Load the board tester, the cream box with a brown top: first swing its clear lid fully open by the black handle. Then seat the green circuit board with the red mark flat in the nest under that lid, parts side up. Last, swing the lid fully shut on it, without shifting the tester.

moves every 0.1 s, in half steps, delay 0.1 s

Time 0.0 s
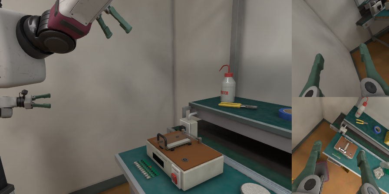C513 R475474418547574547574496433100e494441353 L345554511587511547540540418100e298537426

hold
R500508510500498502500
R504522527501494508500
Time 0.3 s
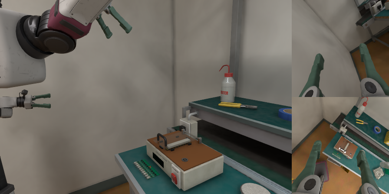C513 R475474418547574548574496433100e494441353 L345554511587511547540540418100e298537426

R507540546500492512500
R511560569499490518500
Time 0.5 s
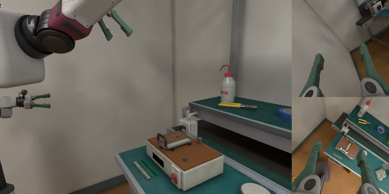C513 R475477421543576549576499435100e497444357 L345554511587511548540540418100e298537426

R510574573501492520500e527544535
R510580564503494521500e527558533
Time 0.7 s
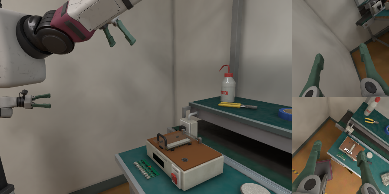C513 R477485429535579550578505438100e502449363 L345554511587511548540540418100e298537426

R508584552503498521500e530582538
R509592546503504521500
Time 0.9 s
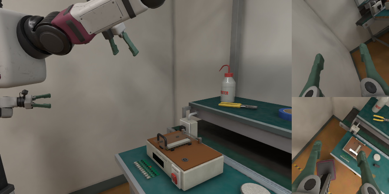C513 R478494436528581551578511439100e505455367 L345554511587511548540540418100e298537426

R516596537503508517500
R522600526502512514500
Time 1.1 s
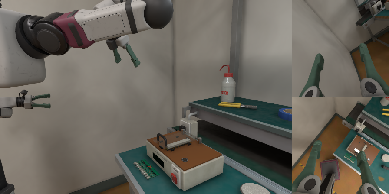C513 R479504441523583551576518437100e508467371 L345554511587511548540540418100e298537426

R523600510500514512500
R525600498499516508500
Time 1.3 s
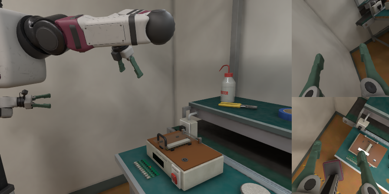C513 R482516443521584550572522434100e509477372 L345554511587511548540540418100e298537426

R531598485497520504500
R535596473496520501500
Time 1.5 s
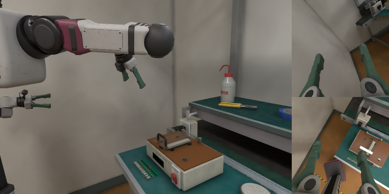C513 R485527443522585548567523429100e508486369 L345554511587511547540540418100e298537426

R537592464494520497500
R540586454493520495500
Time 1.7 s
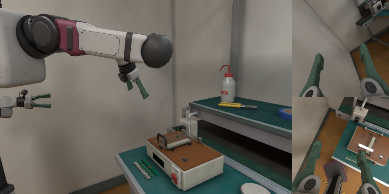C513 R489537440525586545561522424100e506493365 L345554511587511547540540418100e298537426

R542580444491518492500
R541574436488516488500
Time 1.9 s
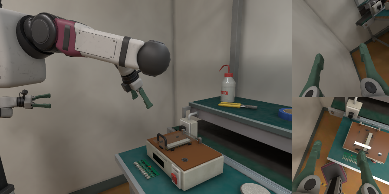C513 R494547434530586540555518419100e503497360 L345554511587511547540540418100e298537426

R540566430486514486500
R541558426486512486500
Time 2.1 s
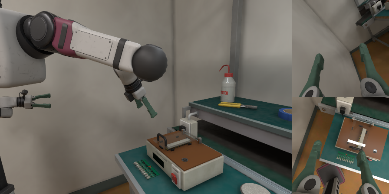C513 R498555427537586534551512415100e501500354 L345554511587511547540540418100e298537426

R537546435488510486500
R526532452492508488500
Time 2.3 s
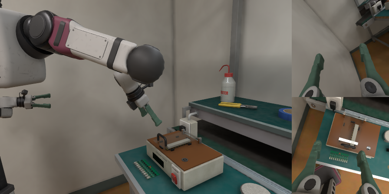C513 R503561419543586529548505413100e499501349 L345554511587511547540540418100e298537426

R515518472495504495500
R506506489496502497500
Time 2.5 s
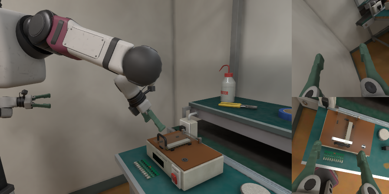C513 R505564414547585526546501411100e497501345 L345554511587511547540540418100e298537426

hold
R498500502
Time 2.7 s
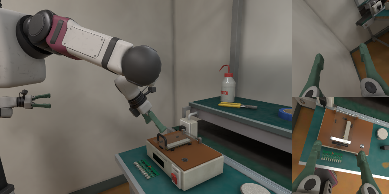C513 R506565413547585524546500411100e497501345 L345554511587511548540540418100e298537426

hold
R500500500500500500488
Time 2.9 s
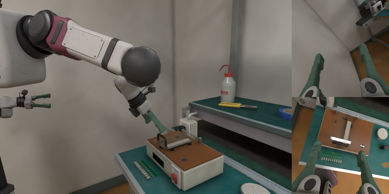C513 R505565414547585524546500411100e496502345 L345554511587511548540540418100e298537426

R504506503
R508518503
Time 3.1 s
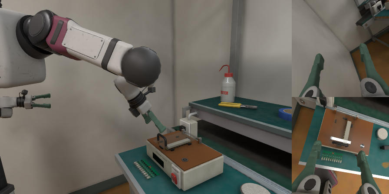C513 R506565414547585524546500411100e496502345 L345554511587511548540540418100e298537426

R515530507
R521542510
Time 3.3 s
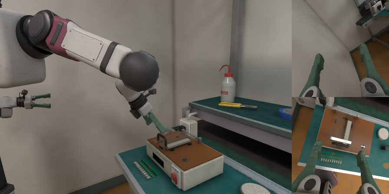C513 R507568414547585524546500411096e495504345 L345554511587511548540540418100e298537426

R523548508
R523548508
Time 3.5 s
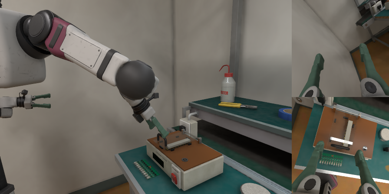C513 R509573415547585524546500411088e493509344 L345554511587511548540540418100e298537426

R517540507
R511530506
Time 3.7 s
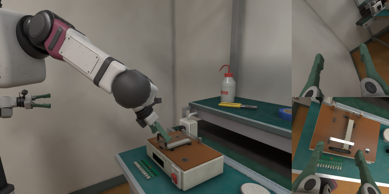C513 R512578416547585524546500411088e490514345 L345554511587511547540540418100e298537426

R508518503
hold
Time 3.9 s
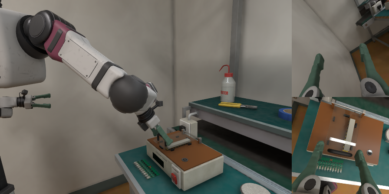C513 R513581417547585524546500411088e488517345 L345554511587511547540540418100e298537426

hold
R500500498500500500477
hold
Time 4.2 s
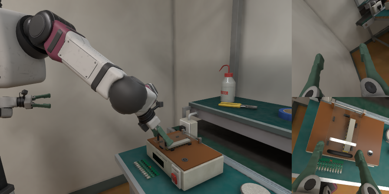C513 R513581417547585524546500411088e488517345 L345554511587511548540540418100e298537426

hold
hold
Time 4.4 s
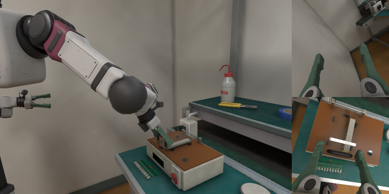C513 R513581417547585524546500411088e488517345 L345554511587511548540540418100e298537426

hold
hold
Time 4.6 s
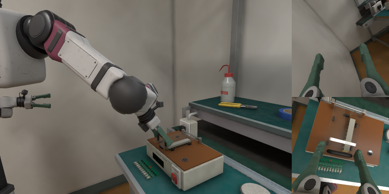C513 R513581417547585524546500411078e488517345 L345554511587511548540540418100e298537426

hold
hold
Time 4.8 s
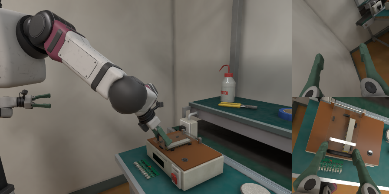C513 R513581417547585524546500411068e488517345 L345554511587511548540540418100e298537426

R500496500
R502484502
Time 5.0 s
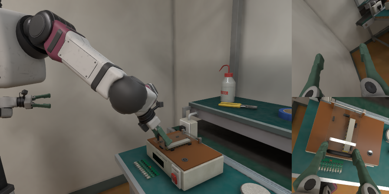C513 R513581417547585524546500411068e488517345 L345554511587511548540540418100e298537426

R506470503500500502500
R511454506
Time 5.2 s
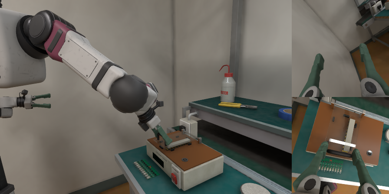C513 R513580417547585524546500411068e489516345 L345554511587511548540540418100e298537426

R519444509500500500500
R526438514500500500500
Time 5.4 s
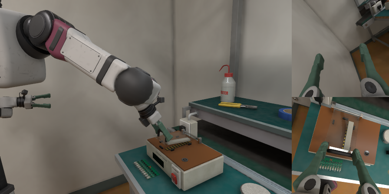C513 R514575417546586524546500411068e493511346 L345554511587511548540540418100e298537426

R534436518500500502500
R541440521
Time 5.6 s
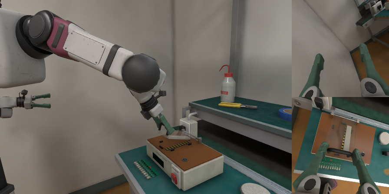C513 R516568418545586524546500411068e497503348 L345554511587511548540540418100e298537426

R547446524498500500500
R552452527
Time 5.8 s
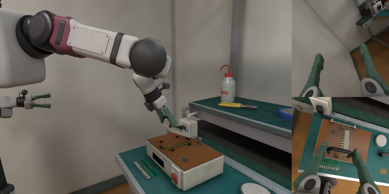C513 R520561420544587523546501411068e501495351 L345554511587511548540540418100e298537426

R558458530500500500500
R562466531500500500500
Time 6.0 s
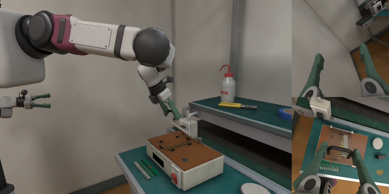C513 R525555423544587523546500411068e503491353 L345554511587511548540540418100e298537426

R565472533500500500500
R569480534498500500500
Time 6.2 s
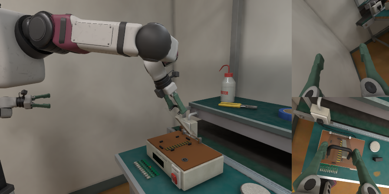C513 R531551426543587522546500411068e504489356 L345554511587510548540540418100e298537426

R571488536498500502500
R571496536
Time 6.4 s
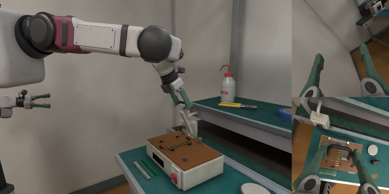C513 R538548429542588522546500411068e505490360 L345554511587511548540540418100e298537426

R569504534500500500500
R564510531500500500500
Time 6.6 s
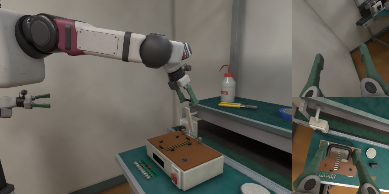C513 R545546433541588521546500411068e506494365 L345554511587511548540540418100e298537426

R556514528
R541514521500502500500
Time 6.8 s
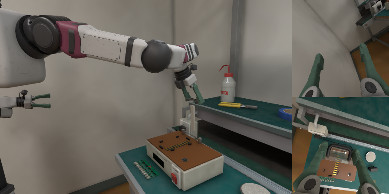C513 R552547437541589521546500411068e506497371 L345554511587511548540540418100e298537426

R526512513
R515510507500500498500
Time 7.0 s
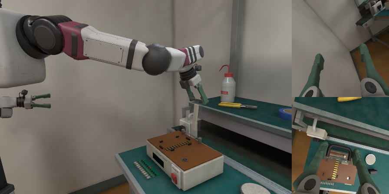C513 R557548439539590521546500411068e505499376 L345554511587511548540540418100e298537426

R510508504
hold
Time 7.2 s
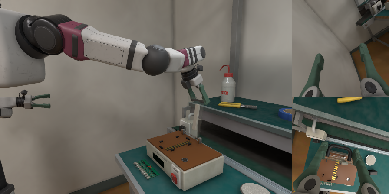C513 R558548440539590521546500411068e505499378 L345554511587511548540540418100e298537426

hold
R506508501500500498516
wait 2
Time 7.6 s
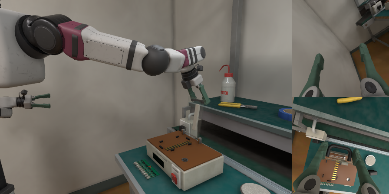C513 R558548440540589521546500411068e505499378 L345554511587511548540540418100e298537426

hold
hold
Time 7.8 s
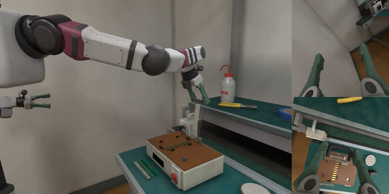C513 R558548440540589521546500411069e505499378 L345554511587511548540540418100e298537426

R500502500
hold
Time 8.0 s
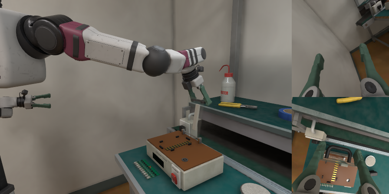C513 R559549440540589521546500411083e505499378 L346554511587511547540540418100e298537426

hold
R498494500
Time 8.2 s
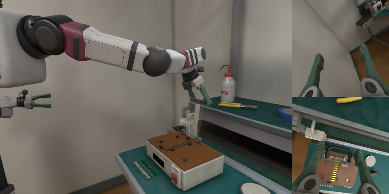C513 R559549440540589521546500411084e505499378 L345554511587511547540540418100e298537426

R494478497
R483460493500500502478
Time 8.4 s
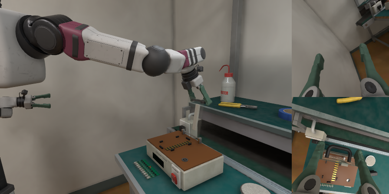C513 R559548440540589521546500411084e505499378 L345554511587511548540540418100e298537426

R455450488497496506500
R427454488494492511500
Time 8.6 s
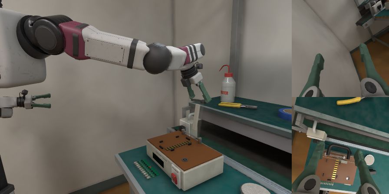C513 R557544439540589521546500411084e506497375 L345554511587511548540540418100e298537426

R405480486489486516500
R397510485489480518500
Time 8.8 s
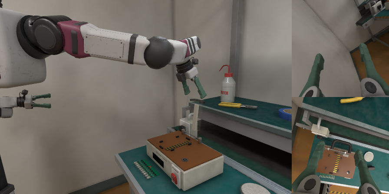C513 R549539438536591520549500413084e507493372 L345554511587511547540540418100e298537426

R406532482492472513500
R415544476493466505500
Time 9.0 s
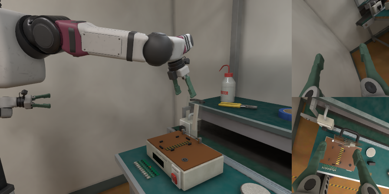C513 R538539436530594519555500416071e507491369 L345554511587511548540540418100e298537426

R424548471496464501500
R428548472498462502500
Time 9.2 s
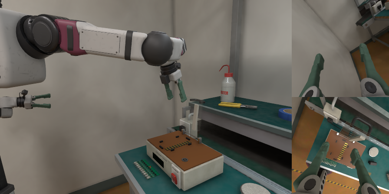C513 R529544434526595520565498424062e506491364 L345554511587511548540540418100e298537426

R429550474498462500500
R429550474498462500500
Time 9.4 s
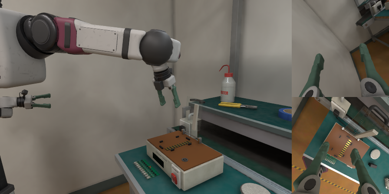C513 R521549431523595522575497434062e505491359 L345554511587511547540540418100e298537426

R429548474498462500500
R432548472498462500500
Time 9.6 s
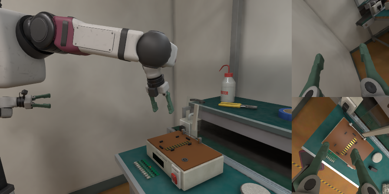C513 R513555428520595525584496446062e503493356 L345554511587511547540540418100e298537426

R432548472498462500500
R434548473498462500500
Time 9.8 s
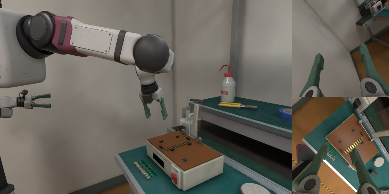C513 R505560425517595527591495458062e502496352 L345554511587511547540540418100e298537426

R441548474498464500500
R453548476498464500500
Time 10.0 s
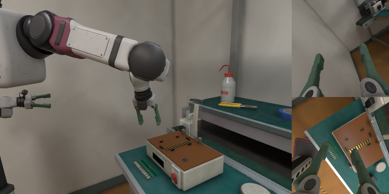C513 R498566422514595529596494472062e499500348 L345554511587511547540540418100e298537426

R467546476496462501500
R480546476494462501500
